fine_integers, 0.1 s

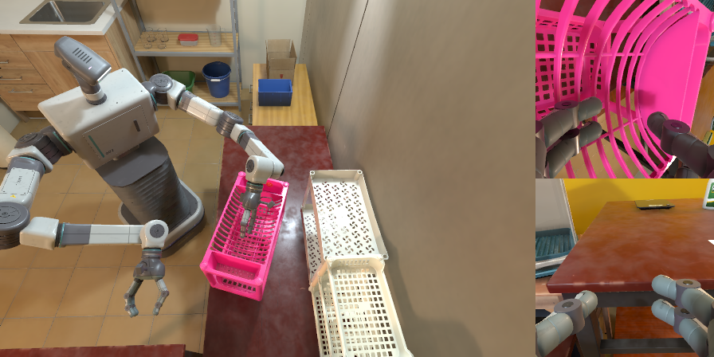R 775 -302 255, 69 -67 -26, -69 -72 1, 46, tips 0 -32 145, 12 31 147, -12 31 147. L 810 83 271, 35 -65 -67, 32 -59 74, 38, tips 0 28 145, 12 -27 147, -12 -27 147. Camera 1124 -161 1138, -39 44 -81, 72 69 3
77530,-30195,25503,20281,-8056,15434,4582,0,-3207,14503,1151,3095,14665,-1152,3075,14666,81049,8289,27053,22459,5720,2519,3800,0,2793,14538,1152,-2720,14693,-1152,-2715,14691

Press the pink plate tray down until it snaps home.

77558,-30199,25463,20277,-8044,15432,4580,0,-3164,14499,1152,3052,14659,-1151,3033,14659,81231,7964,25577,22463,5729,2547,2826,0,2293,14538,1152,-2120,14693,-1151,-2115,14691
